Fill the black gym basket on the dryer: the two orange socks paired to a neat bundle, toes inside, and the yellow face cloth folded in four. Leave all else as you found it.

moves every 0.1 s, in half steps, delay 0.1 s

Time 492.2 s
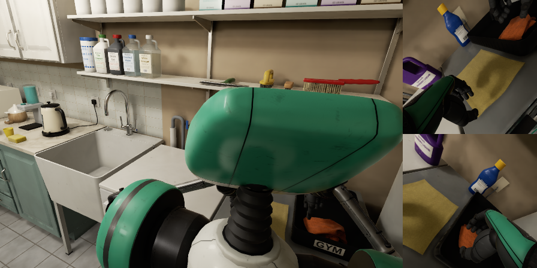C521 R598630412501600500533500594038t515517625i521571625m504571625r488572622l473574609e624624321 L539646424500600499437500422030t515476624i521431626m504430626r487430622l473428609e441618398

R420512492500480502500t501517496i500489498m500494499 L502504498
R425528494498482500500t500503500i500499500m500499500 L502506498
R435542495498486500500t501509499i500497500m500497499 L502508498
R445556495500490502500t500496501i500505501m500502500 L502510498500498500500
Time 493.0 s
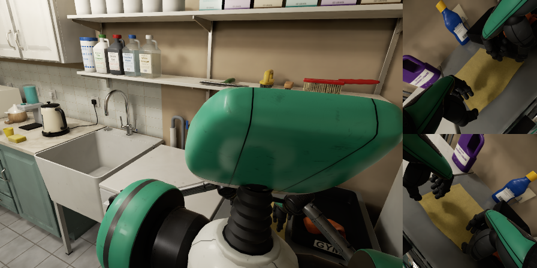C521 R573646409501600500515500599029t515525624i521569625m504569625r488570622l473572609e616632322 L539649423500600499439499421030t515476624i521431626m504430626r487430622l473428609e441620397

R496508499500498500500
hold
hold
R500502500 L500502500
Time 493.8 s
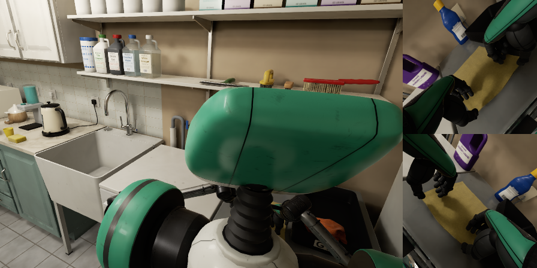C521 R573653409500600501515499599029t515525625i521569625m504569625r488570622l473572609e616634319 L539654424500600501437501422030t515476624i521431626m504430626r487430622l473428609e440621396

R500526498502502500500 L495528505
R502512500 L498514502
R500508500 L498510500
hold
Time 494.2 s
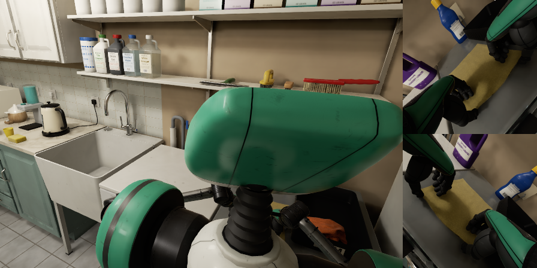C521 R573657409500600503517497599029t515525625i521569625m504569625r488570622l473572609e615636317 L538658425502600502436502423030t515476624i521431626m504431625r487430622l473428609e438622394

R500506500m500501501 L498506500
hold
hold
Rt500506500i500496501m500496501r500495500l500495500 Lt500495500i500505500m500505500r500506500l500505500
Ri500496500
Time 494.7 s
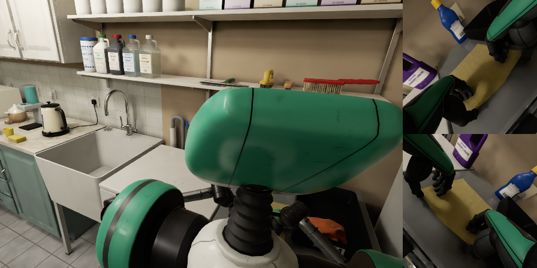C521 R573657409500600503517497599029t515524625i521569625m504569625r488570622l473572609e615636317 L538658425502600502436503423030t515475624i521431626m504431625r487430622l473428609e437622394

Rt500506500i500495500m500495500r500494500l500495500 Lt500495500i500506500m500505500r500506500l500505500
R500506498t500505500i500493500m500494500r500494500l500495500 Lt500496500i500506500m500505500r500506500l500505500
Rt500505500r500494500l500495500 Lt500496500i500506500m500505500r500506500l500505500
Rt500505500i500494500m500495500r500494500l500495500 Lt500496500i500507500m500505500r500506500l500505500
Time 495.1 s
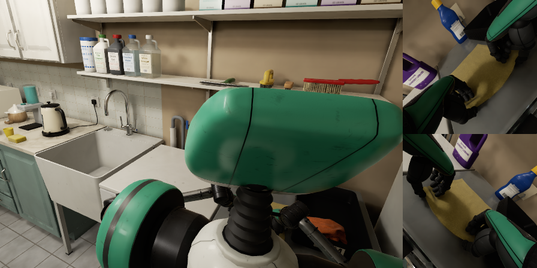C521 R573657410500600503517497599019t515531625i521565626m504564625r488564622l472566609e615636317 L538658425502600502436503423020t515470624i521435626m504436625r487436622l473434609e437622394

R502506498t500505500i500493500m500495500r500494500l500495500 Lt500496500i500507499m500505500r500506500l500505500
Rt500505500i500493500m500495500r500494500l500495500 Lt500496500i500507499m500505500r500506500l500505500
Rt500505500i500492499m500495500r500494500l500495500 L498506500t500496500i500507499m500505500r500506500l500505500
Rt499506499i500491498m500494499r500494500l500495500 Lt500495500m500505500r500506499l500505500
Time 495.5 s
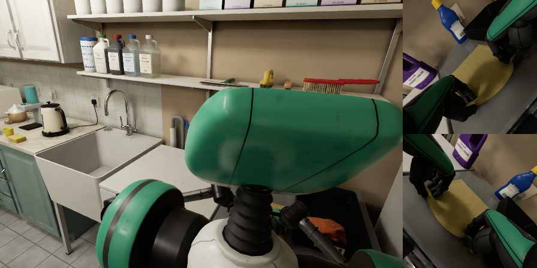C521 R573657409500600503517497599006t516536625i521557627m504558626r488556622l472559609e615636317 L538658425502600502436503423007t515465624i521443626m504443625r487445622l472441609e437622394

R502506498t499508499i500491498m500494499r500494500l500495500 Lt500495500i500506500m500505500r500506499l500505500
Rt499504499i499497499m500494499r500495499l501495500 Lt500494500i500506499m500505500l500505500
Rt500514495i499492497m500497498l501495500 Lt500494499i499507498m500506499l500505500
Rt502532486i498483493m500492496 Lt499497499i499502499m500507499
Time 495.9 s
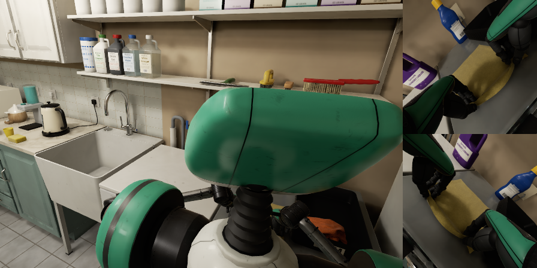C521 R573657409500600503517497599002t516537626i522553627m504555626r488549622l472553609e615636317 L538658425502600502436503423002t515464625i522447626m504446626r487452621l472447609e438622394

Rt505547474i497476487m500488493 Lt501479493i498512496m501506497
Rt506549470i496474486m501488493 L498506498t504463482i498521491m501509494
Rt505548470i494474486m501490495 Lt507451471i497528486m502513492
Rt505547471i495471485 Li497528485
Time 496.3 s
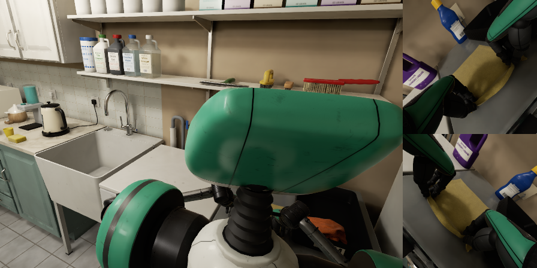C521 R572657409500600503517497599000t516540625i523553627m504550623r488547621l473549609e615636317 L539658425502600502436502423000t515462626i521447626m504449626r487453621l472451609e438622394

hold
Lt506452471i496529485
hold
hold
R508478511496500501500 L503478510
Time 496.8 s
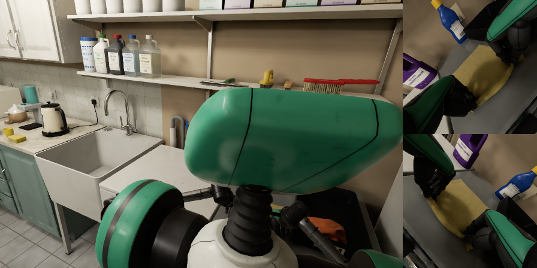C521 R572657409500600503517497599000t516542625i522554627m502550624r488547621l473549609e615636317 L538658425502600502436502423000t516461625i522447627m502452624r487453621l472451609e438622394

R513452522494500501500 L509450521498500502500
R519430536 L515430536498500502500m503511494
R522426545496500501500 L520424546498500502500
R528430557 L523428555
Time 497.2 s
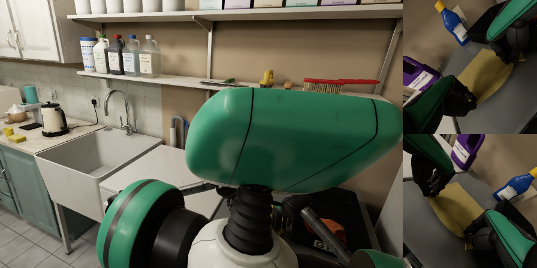C521 R575648413499600500517500599000t516543625i522555627m502550624r488547621l473549609e615633323 L540649429501600501436501423000t516461625i522447627m503452625r487453621l472451609e441620397

R533442566 L527440565
R538474572 L530472571m501512493
R538506576 L530504575500500500500
R535536570 L527536569
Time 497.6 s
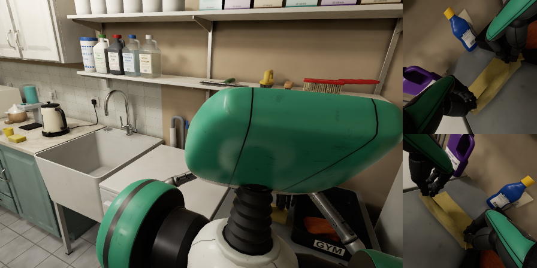C521 R581637427499600499517502599000t516543625i522555627m502550624r488547621l473549609e613625335 L546638442500600500436500423000t517461625i523447627m504451625r487453621l472451609e451616403

R532554560 L525552563
R527558549 L519558550
R523556535 L515554538
R515554522 L507554525
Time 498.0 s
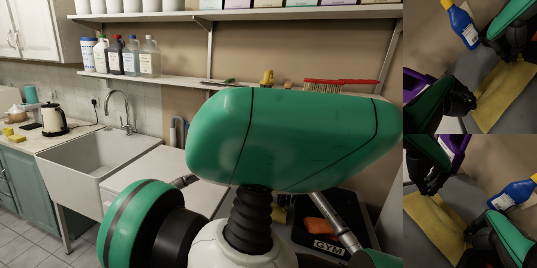C521 R587646440499600498517502599000t516543625i522555627m502550624r488547621l473549609e610624339 L551647455500600499436499423000t516461625i522447627m503452625r487453621l472451609e459617404

R510552511 L502552514e501510496
R504534503 L499534506
hold
hold
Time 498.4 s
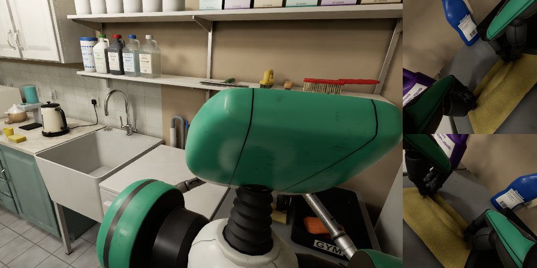C521 R589655443499600499517502599000t516543625i522555627m502550624r488547621l473549609e608626340 L553656458500600500436500423000t516461625i522447627m503452625r487453621l472451609e461619404

hold
R500500500500500500500 L500500500500500500500
hold
hold
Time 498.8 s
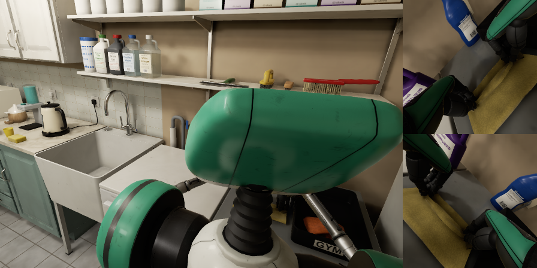C521 R589655443499600499517501599000t516543625i522555627m502550624r488547621l473549609e608626340 L553656458500600500436500423000t516461625i522447627m503452625r487453621l472451609e461619404

hold
hold
R500500500 L500500500
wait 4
R502502500t505541476i496472487m502492496r500502501l499502500 L498502500t505456475i496526487m502508495r500498501l500498500
R504506497t502519490i498489495m501504499r499510501l498507501 L496504503t501479490i498508496m501494499r499487502l498489502
R506508497500502498500t499488500i499510499m501515501r499520501l498523501 L496506503t499512499i499485500m501477501r499475502l498477502
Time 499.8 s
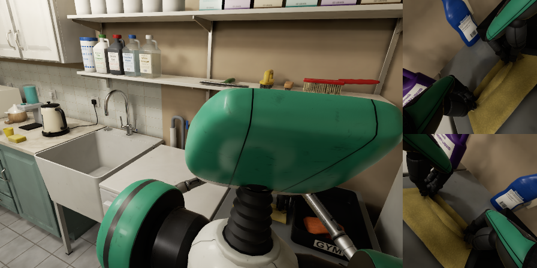C521 R589655444499600499517501599000t516543625i522555627m502550624r488547621l473549609e608626340 L553656458500600500436500423000t516460625i522447627m503452625r487453621l472451609e461619404

Rt499474500i499518498m500523501r500522501l500525500 Lt499526499i499478499m501476501r500472500l501472500
R502504500t499471500i498519498m502522501r501513499 Lt499531499i499479498m501475500r501482499l502480498
Rt499475499m501512500r501510499l501509499 Lt499520500i499484499m501487500r501490498
Rt499484498i500505499r500506499l501504500 Li500494500m500495500l501496499
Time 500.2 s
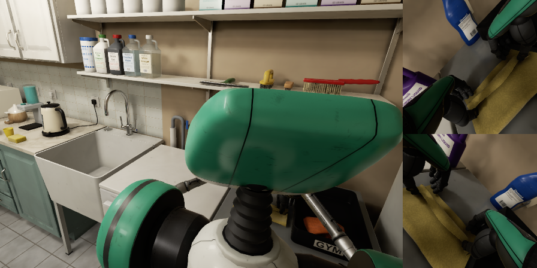C521 R590656443500600499518501598032t516524624i521572625m503572625r487570622l471574610e608626339 L553657459500600500436500423040t516480624i521426626m504426625r487424623l472422610e461619404

Rt499490499i501500500m500500501l501502500 Lt499500500
Lt500498500
R500500502t499499501i500499501m500499500 L500498502
R503500506t500502501 L503500506
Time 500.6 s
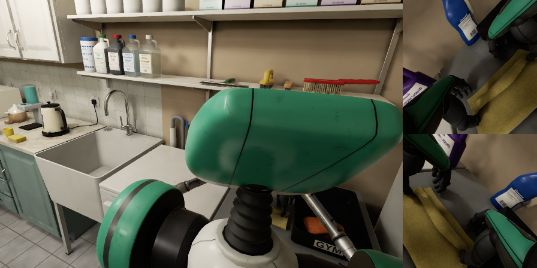C521 R590656443500600499518501598051t515510623i521576625m504576626r487575621l472578609e608626339 L553657459500600500436500423052t515487624i521420626m504421625r487420621l473418609e461619404

R505500509t500504501 L503500510
R506500513t500505501 L506500513
R509500519t500506501 L508498517
R511498525t500506501 L511498523
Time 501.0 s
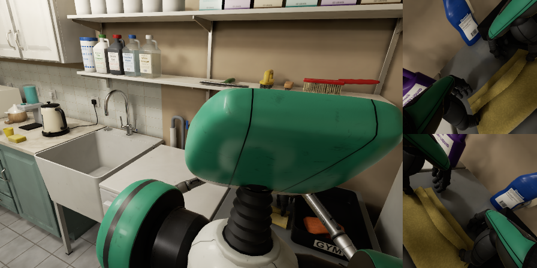C521 R591656445500600499517501598049t515511624i521576626m504575625r487576621l472578609e607625341 L554656461500600500436500423051t515486624i521420626m504421625r487420621l473418609e462619404

R514498528t500506500 L512496529
R514498530t500506500 L514496530
R516498532 L514496532500498500500
R514498530 L516496532
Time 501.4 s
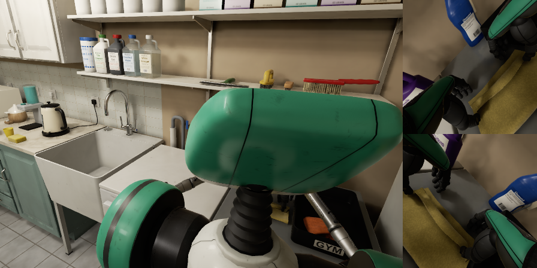C521 R593655451500600499517501598042t515518624i521576626m504575625r487576621l472578609e605622345 L556656466500600500436500423051t515486624i521420626m504421625r487420621l473418609e467617405

R514496530 L514494530
R512490529 L512490527
R511484525 L511484523
R506472513t499500500 L506476515
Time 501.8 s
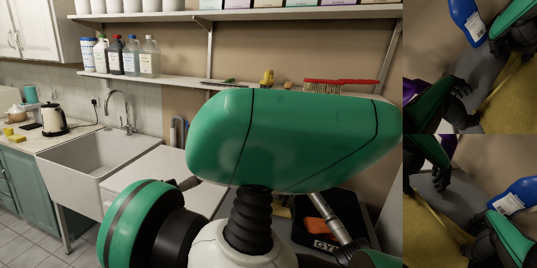C521 R596654457500600499517501598040t515520625i521576626m504575625r487576621l472578609e602617350 L559655473500600499436499423051t515486624i521420626m504421625r487420621l473418609e474615407

R500448500t500499500 L500468500
R498436486502500500500t500498500 L494464485502506500500
R503436475502502498500 L490468473500520500500
R510450470500504498500 L490480469500534500500
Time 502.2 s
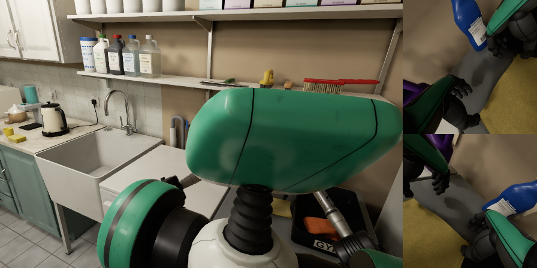C521 R597647459500600499517501598040t515520625i521576626m504575625r487576621l472578609e603614351 L560650474500600500436500423051t515486624i521420626m504421625r487420621l473418609e474613408

R513464474500506500500 L490488473500546500500
R517474474500506500500 L493494475500552500500
R517478474500508500500 L493498477498554500500
R518480471498508500500 L492500473498554500500
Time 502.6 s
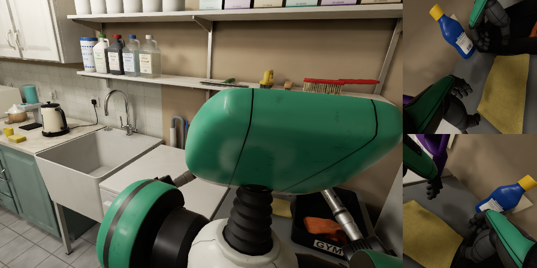C521 R599637452501600500521500598042t515518625i521576626m504575625r487576621l472578609e607615348 L558646468500600501415500447051t515486624i521420626m504421625r487420621l473418609e469613408

R518480471498508500500 L490498473500554500500
R518478471500506500500 L491498475500554500500
R518480469500506500500e524500481 L493500477498554502500
R521484463498508500500e527502476 L495502478498552500500
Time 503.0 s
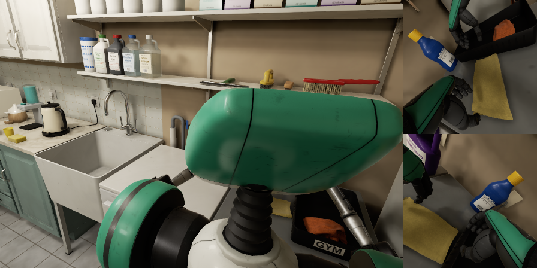C521 R603633446501600500527500596042t515518625i521576626m504575625r487576621l472578609e611616345 L556646462500600500401500484051t515486624i521420626m504421625r487420621l473418609e469612408

R528484452498510500500e528508468 L495504480500550500500
R536486435500512500500e534514453 L494506483500544500500
R543492416500516500500 L496508486500538500500
R544498409498516500500 L499512492500532500500
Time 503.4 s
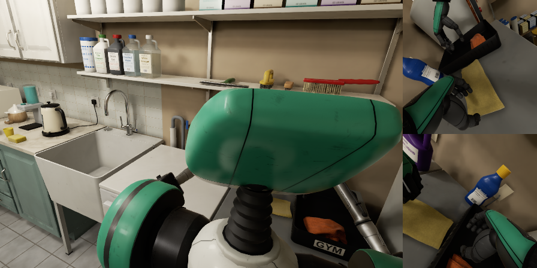C521 R609629436501600500533499594042t515518625i521576626m504575625r487576621l472578609e618617337 L555647458500600500402500520051t515486624i521420626m504421625r487420621l473418609e473610409

R538500422498514500500 L500510498500526502500
R525500448498510500500 L500508500500518502500
R511500476 L500504502500508500500
hold
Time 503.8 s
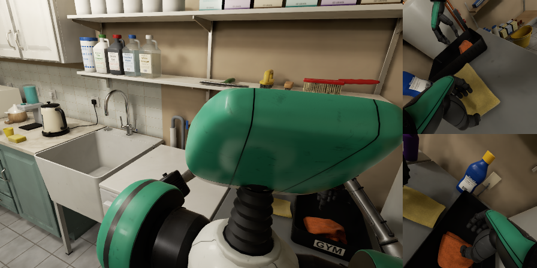C521 R617629421501600500543499590042t515518625i521575626m504575625r487576621l472578609e624621325 L555649457500600500408500538051t515486624i521420626m504421625r487420621l473418609e478608409

R500498500
hold
L502506498500496500500
L505522495500490498500
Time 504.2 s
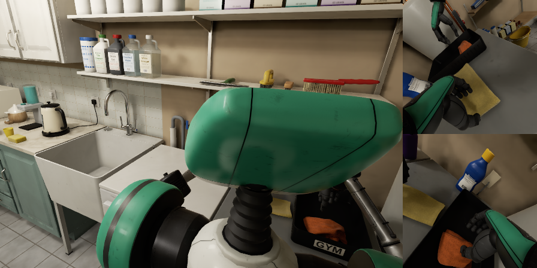C521 R617629420501600500543500590042t515518625i521576626m504575625r487576621l472578609e624621325 L555649457500600500408500539051t515486624i521420626m504421625r487420621l473418609e479608409

L507534493499484496500
L507536493497482496500
L505528493497486496500
L503518496
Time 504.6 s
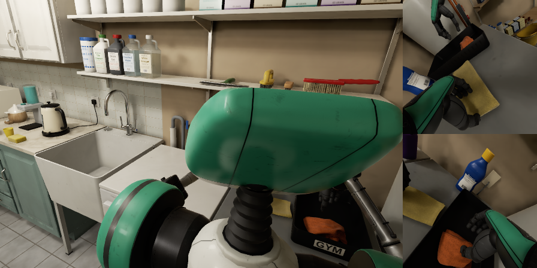C521 R617629420501600500543500590042t515518625i521576626m504575625r487576621l472578609e624621325 L556655456502600499405502530051t515486624i521420626m504421625r487420621l473418609e476613407

L502510498
L502506500
L500506500
hold
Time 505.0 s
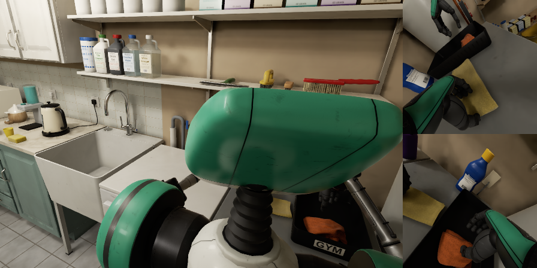C521 R617629420501600500543500590042t515518625i521576626m504575625r487576621l472578609e624621325 L557658456503600499404503527050t515486624i521421626m504421625r487420621l473418609e475614407

hold
L498506500t500495500i500505499m500505500r500505500l500504500
L496506501
L494506501i500505500m500505500r500505500l500504500
L492506501t500496500i500504500m500505500r500505500l500504500
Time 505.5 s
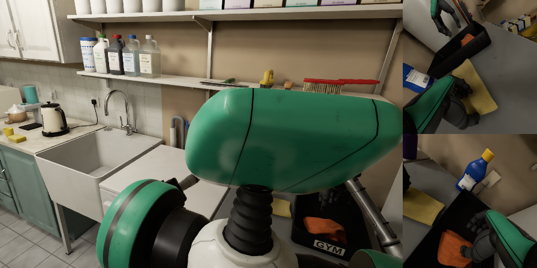C521 R617629420501600500543500590042t515518625i521576626m504575625r487576621l472578609e624621325 L556658456503600499404503527044t515483624i521424625m504424625r487424621l473421609e475615406

L492506503t500496500i500504500m500505500r500505500l500504500
L490506503i500505500m500505500r500505500l500504500
L490508503t500497500m500505500r500504500l500505500
L490508501t500497500i500504500m500504500r500505500l500505500
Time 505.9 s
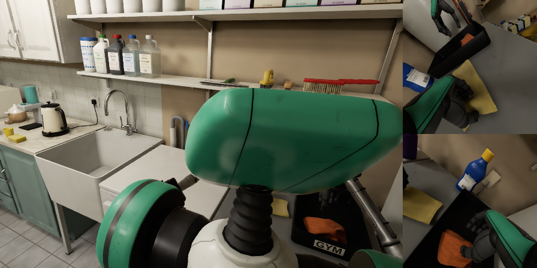C521 R617629420501600500543500590042t515518625i521576626m504575625r487576621l472578609e624621325 L555658456503600499404503527035t515479624i521428625m504430625r487429621l473426609e474615406

L490508501t500497500i500504500m500504500r500504500l500505500
L490508501t500497500i500504500m500504500r500505500l500505500
L490508503i500504500m500504500r500505500l500505500
L490508503t500498500i500504500m500504500r500505500l500505500
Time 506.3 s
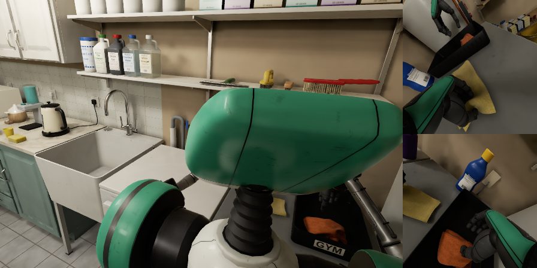C521 R617629420501600500543500590042t515518625i521575626m504575625r487576621l472578609e624621325 L554658456503600499404504527026t515474624i521433625m504434625r487435621l472433609e473615406

L490508501t500498500i500504500m500504500r500505500l500505500
L490508501500500502500t500497500i500504500m500504500r500505500l500505500
L490508501t500497501i500505500m500504501r500505500l500505500
L490508503t500497501i500505500m500504501r500505500l500506500
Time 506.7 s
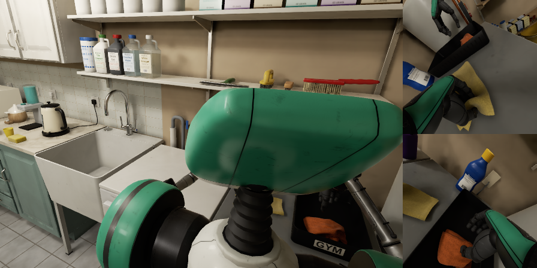C521 R617629420501600500543500590042t515518625i521575626m504575625r487576621l472578609e624621325 L553658457504600499404504527020t515472624i521436625m504439625r487440621l472438609e472615406

L490508503t500496500i500505500m500504500r500505500l500506500
L488510504t500495500i500505500m500505500r500505500l500506500
Lt500494500i500506500m500505500r500505500l500506500
L492508501i500506500m500505500r500506500
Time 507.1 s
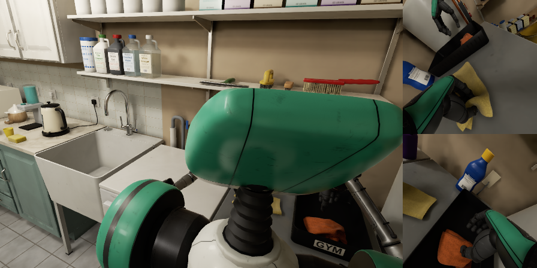C521 R617629420501600500543500590042t515518625i521576626m504575625r487576621l472578609e624621325 L552658457503600499404503527012t515469624i521441626m504443625r487446622l472446609e472615406

Lt500493499i500507499
Lt500489497i500507497m501504498r501502500
Lt502471489i499516493m501509496r501501500
Lt505457477i498524488m501513493
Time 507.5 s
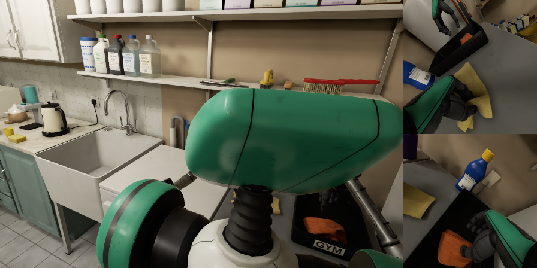C521 R617629420501600500543500590042t515518625i521575626m504575625r487576621l472578609e624621325 L551658457503600499404503527007t515467625i521445626m504446626r487452622l472451609e471615406

Lt506454473i498526487m501515493
hold
hold
L508478499i498527487
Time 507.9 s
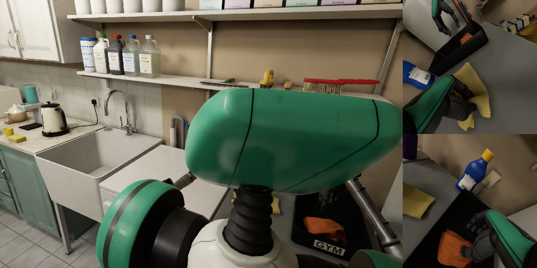C521 R617629420501600500543500590042t515518625i521576626m504575625r487576621l472578609e624621325 L551658457503600500404503527003t516464624i521445626m507446626r488452622l472451609e471615406

L519454493
L537436489i498527486m498515492
L549434486500500502500t505455473
L562450482i498527486
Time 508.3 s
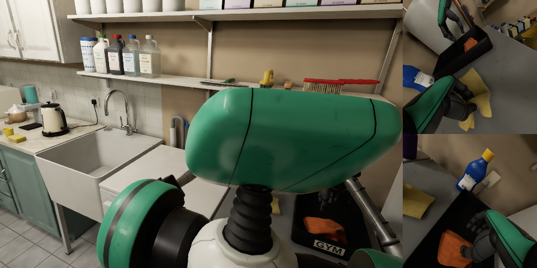C521 R617629420501600499543500590042t515518625i521576626m504575625r487576621l472578609e624621325 L556648456503600499404503527003t516464624i521445626m503447626r488453622l472451609e474612408

L572478480501500504500t506454473i498528486
L572514480
L566540481
L549554486500500502500m504514493
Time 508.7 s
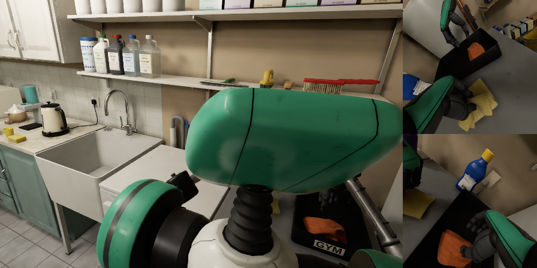C521 R617629420501600500543500590042t515518625i521576626m504575625r487576621l472578609e624621325 L570646452500600499404501527002t516463624i521445626m501448625r488453622l472451609e485608408

L531554492
L514534496
hold
hold
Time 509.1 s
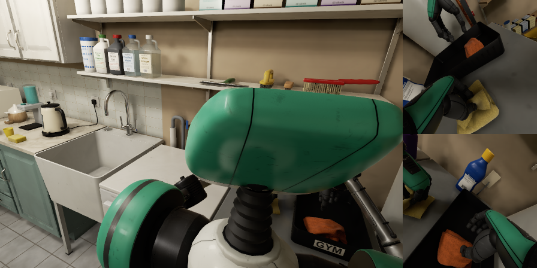C521 R617629420501600500543500590042t515518625i521576626m504575625r487576621l472578609e624621325 L576654450500600499404500527002t516463624i521445626m504448626r488453622l472451609e492609405

hold
L500502500499500494500t505456475
L498502500496500486500t503468485i499518492m501506496r499493501l499494501
L498500500496500482500t500495497i500497498m500489499r499483501l498484501
